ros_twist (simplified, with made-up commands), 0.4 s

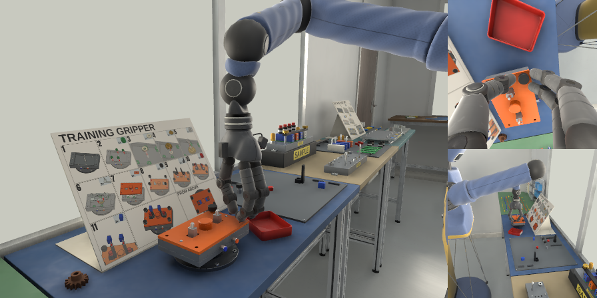R 545 106 83, -3 2 -100, -95 30 4, 25, tips 0 -24 177, 15 23 178, -15 23 178. Base. Camera 185 646 342, 59 -79 -19, -80 -60 -1

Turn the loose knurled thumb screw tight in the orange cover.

twist: {linear: {x: -0.001, y: 0.006, z: -0.001}, angular: {x: -0.02, y: 0.00, z: 1.82}}
gripper: {position: 0.025}
thumb: {thumb_x: 0.000, thumb_y: 0.000, thumb_z: 0.000}
index: {index_x: 0.000, index_y: 0.000, index_z: 0.000}
middle: {middle_x: 0.000, middle_y: 0.000, middle_z: 0.000}
cmd_vel: {linear: {x: 0.000, y: 0.000}, angular: {z: 0.000}}
